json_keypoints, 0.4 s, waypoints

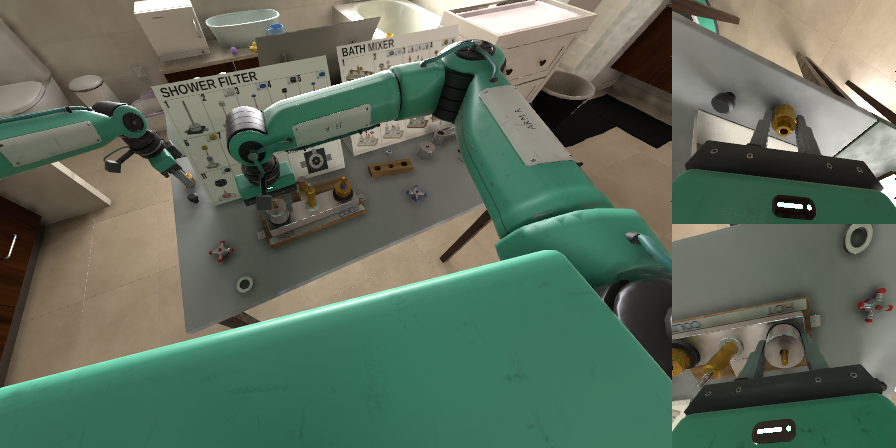R 467 47 82, 0 0 -100, -19 98 0, 50. L 697 312 23, 7 -13 -99, 89 45 1, 34. Base. Camera 123 -15 528, 52 -13 -85, -24 -97 0
{"right": {"points": [466.5, 47.0, 202.4, 473.1, 12.9, 82.4, 460.1, 81.6, 82.5]}, "left": {"points": [687.9, 327.8, 141.7, 720.6, 324.2, 23.2, 672.7, 300.2, 22.8]}, "base": [0.0, 0.0, 0.000]}

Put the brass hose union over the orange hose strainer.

{"right": {"points": [466.6, 47.2, 205.7, 474.4, 7.4, 85.6, 459.3, 87.5, 85.7]}, "left": {"points": [687.8, 327.7, 144.8, 716.0, 322.0, 26.3, 677.1, 302.6, 25.9]}}
